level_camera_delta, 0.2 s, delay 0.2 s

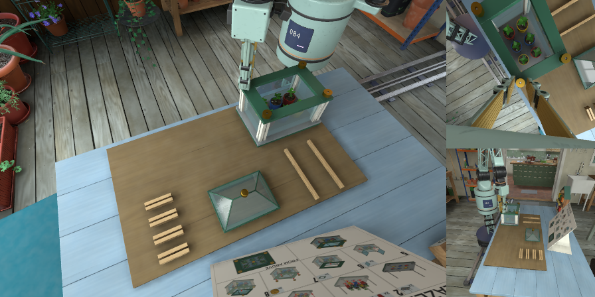R 69 500 547, 0 100 0, -25 0 -97, 35. Base. Camera 680, -1 86 50, 100 1 0

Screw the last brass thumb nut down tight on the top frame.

R500501500500424500500 B500500500
